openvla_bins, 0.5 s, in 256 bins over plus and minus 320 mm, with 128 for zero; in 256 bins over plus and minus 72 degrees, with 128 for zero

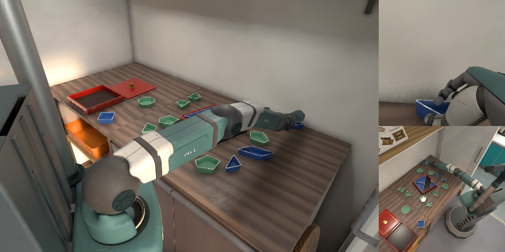R 478 -16 1130, 20 31 93, 89 -46 -4, 8, tips 21 29 124, 21 64 125, 5 41 64. Base. Camera 640, 1 -83 -56

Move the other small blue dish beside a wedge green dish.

128 132 131 128 128 128 21 128 128 128 128 127 128 128 128 128 128 128 128
